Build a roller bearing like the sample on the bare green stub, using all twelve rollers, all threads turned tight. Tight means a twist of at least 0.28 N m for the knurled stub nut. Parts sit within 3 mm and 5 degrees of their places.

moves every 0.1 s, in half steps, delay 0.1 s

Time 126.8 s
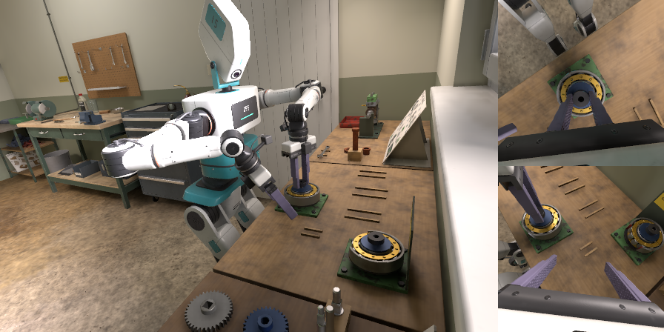C521 R513614445547587517533500406119e406558433 L534621493500600500585500552039e560548563

L498496501500566500500
L498496501500536500500
hold
L498496501500502500500
hold
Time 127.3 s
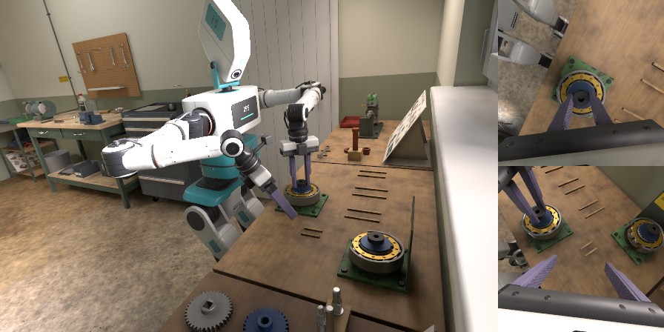C521 R513614445547587517533500406119e406558433 L534621493500600500599500514039e560550563

L498496501500500500510
hold
L498496501500494500500
L498496501500472500500
L501498502500448500500
L503502501500424500500
L502502499500406500500e497484499
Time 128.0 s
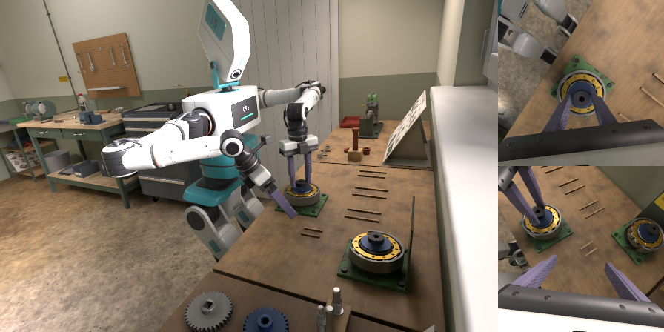C521 R513614445547587516533500406119e406558433 L533620493500600500594500534049e560549563

L500500500501396502500
L500500500500394500500
L500500500500394500500
L500500500500396500500
L500500500500396500500
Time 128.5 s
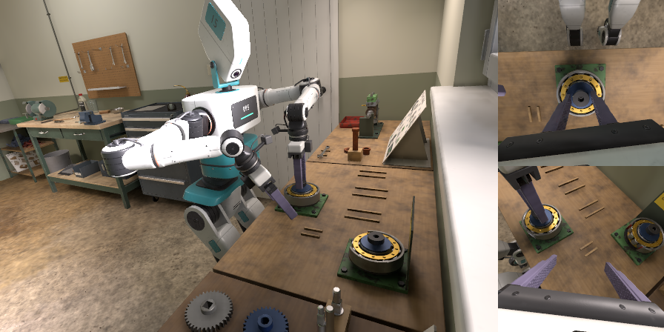C521 R513614445547587517533500406119e406558433 L534620493500600500528500596049e560546563

L500500500500394500500
L500500500500394500500
L500500500500396500500
L500500500500396500500
L500500500500394500500
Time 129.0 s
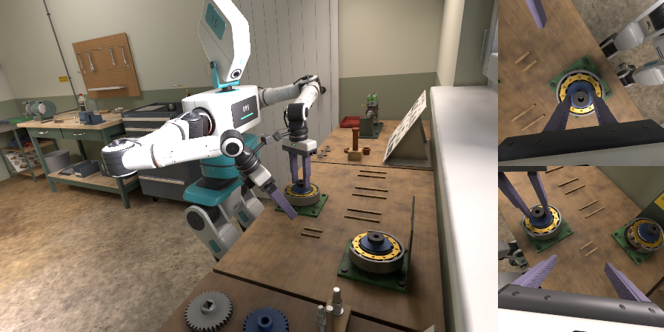C521 R513614445547587516533500406119e406558433 L534621493500600500435500576049e559543563

L500500500500394500500
L500498500500394500500e496482500
L500500500500396500500
L500500500500396500500
L500500500500394500500
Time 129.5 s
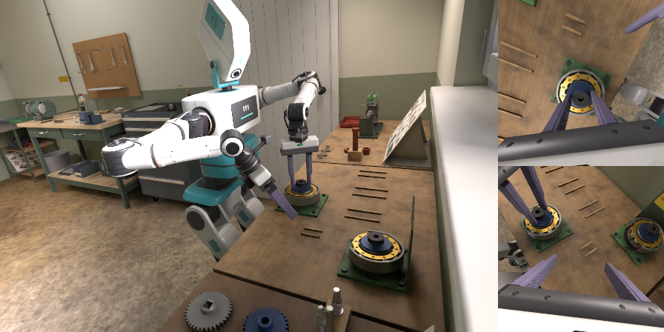C521 R513614445547587516533500406119e406557433 L534621493500600500401500488049e558540563

L500500500500394500500
L500500500500396500500e489476497
L500500500500396500500
L500498500502394499500
L500500500502394499500
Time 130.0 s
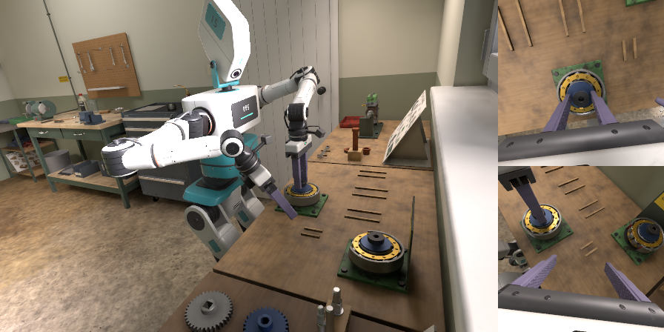C521 R513614445547587517533500406119e406557433 L534621493500600500456500410049e556534562

L500500500500396500500
L500500500500398500500
L500498500500414500500
L500500500500436500460
L500500500500464500460
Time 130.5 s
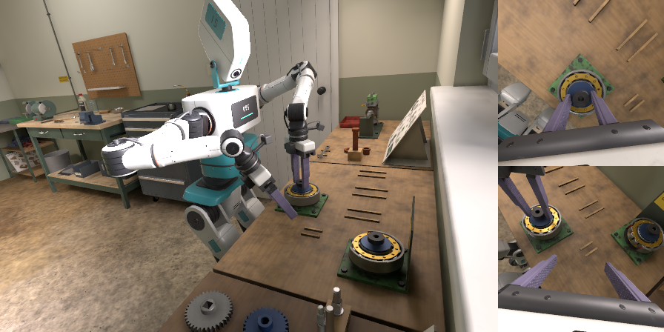C521 R513614445547587516533500406119e406557433 L534621493500600500546500411049e553529562

L500500500500490500460
L500500500500520500461
L500500500500548500500
L500500500500578500500
L500500500500598500500
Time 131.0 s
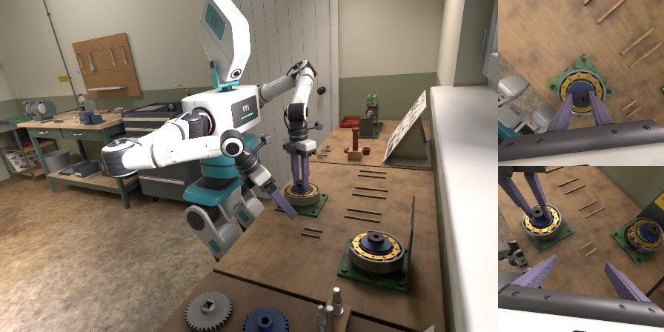C521 R513614445547587517533500406119e406557433 L534621493500600500545500411039e553529562

L500500500500604500500
L500500500500606500500
L500500500500606500500
L500500500500606500500
L500500500500606500500
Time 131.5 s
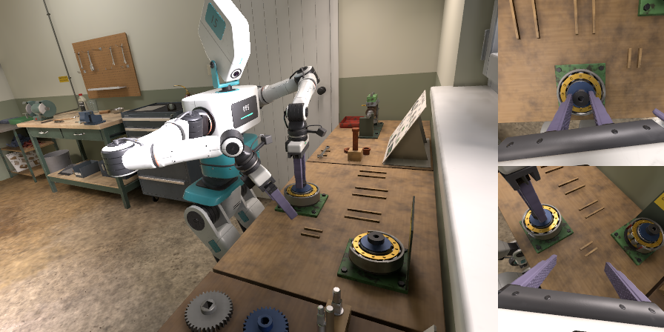C521 R513614445547587516533500406119e406557433 L534621493500600500453500412039e556535562

L500500500500606500500
L500500500500606500500
L499500498500606500500
L499500498500606500500
L499500498500606500500e503510501
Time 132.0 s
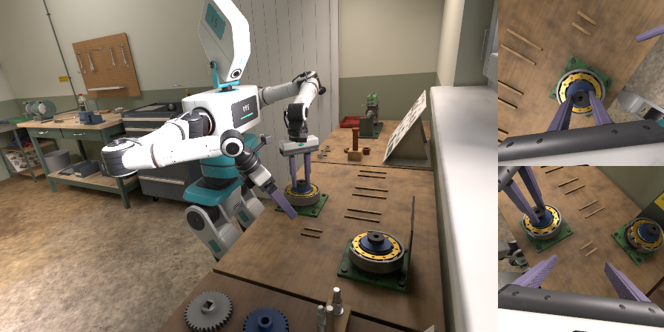C521 R513614445547587516533500406119e406557433 L534621493500600500400500492039e558540563

L499500498500606500500
L499500498500606500500
L499500498501606502500
L499500498501606502500
L497500499501606502500
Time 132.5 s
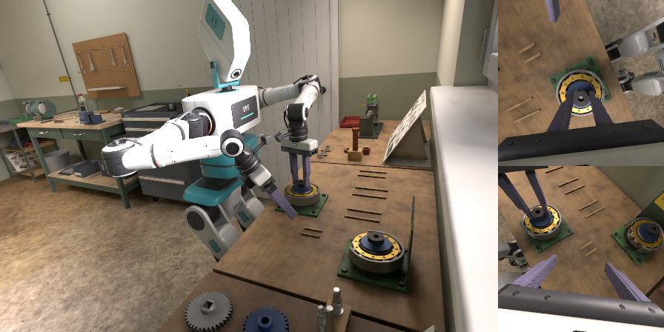C521 R513614445547587516533500406119e406558433 L534621493500600500439500579039e559544563

L497500499501606502500
L497500499501606502500
L498500501501606502500
L498500501501606502500e500502500
L498500501500606500500
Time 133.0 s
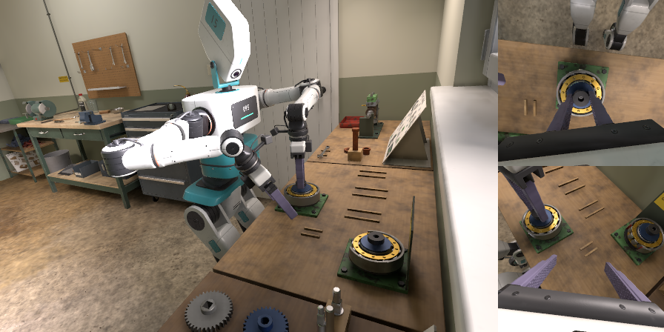C521 R513614445547587516533500406119e406558433 L534621493500600500533500594039e560547563

L498500501500606500500
L498500501500604500500
L498500501500588500500
L498500501501564502500
L498500501500534500500
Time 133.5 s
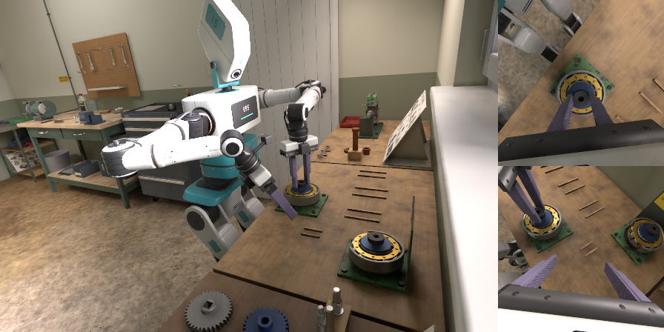C521 R513614445547587517533500406119e406558433 L534621493500600500596500529039e560549563

L498500501500512500500
hold
hold
L498500501501498502510
L498500501500492500500
L498500501500472500500
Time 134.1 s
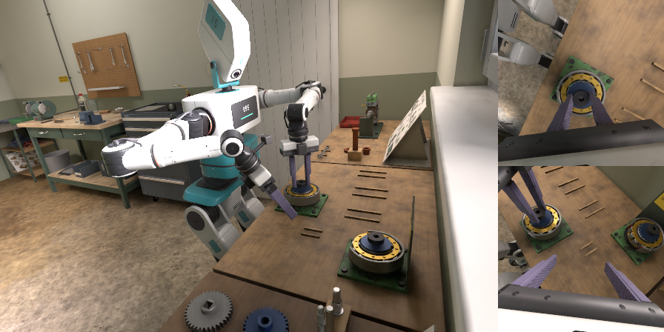C521 R513614445547587517533500406119e406558433 L534621493500600500599500514039e560549563

L498500501501450502500
L502500499500424500500
L502500499500404500500
L500500500500396500500
L500500500500396500500
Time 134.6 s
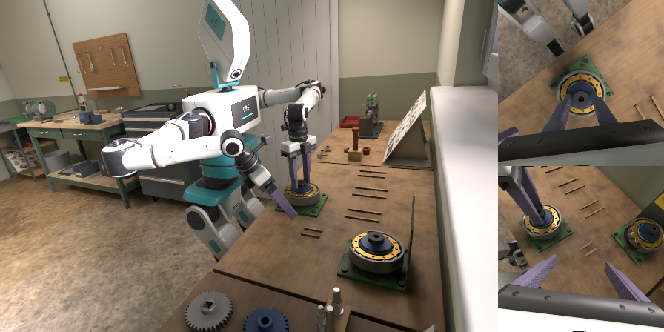C521 R513614445547587517533500406119e406558433 L533621493500600500577500564049e560548563

L500500500500396500500
L500500500500394500500
L500500500500394500500e496486497
L500500500500394500500
L502500499500394500500
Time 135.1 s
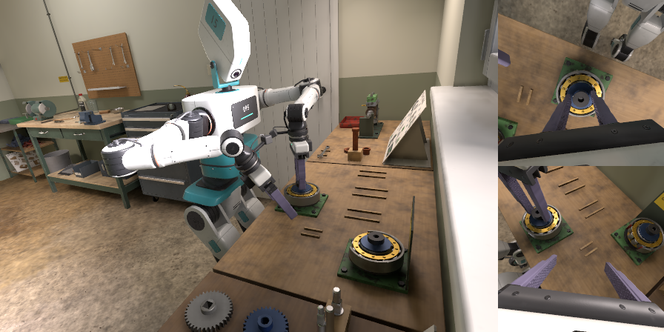C521 R513614445547587516533500406119e406558433 L533621493500600500489500599049e559546563

L500500500500396500500
L500498500500396500500
L500500500500394500500e496482500
L500500500500394500500
L500500500500396500500
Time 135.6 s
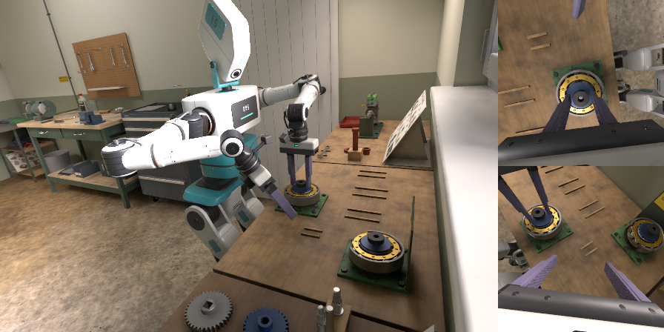C521 R513614445547587516533500406119e406558433 L533621493500600500411500545049e559542563

L500500500500396500500
L500500500500394500500
L500500500500394500500
L500500500500396500500
L500500500500396500500
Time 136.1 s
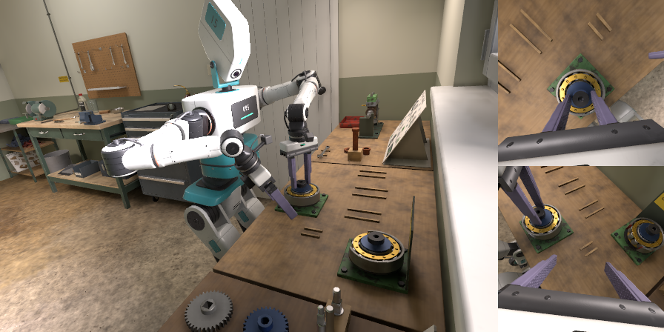C521 R513614445547587516533500406119e406558433 L533621493500600500413500450049e557538563

L500500500500394500500
L500500500502394499500e487474496
L500500500502396499500
L500498500500396500500
L500498500500398500500
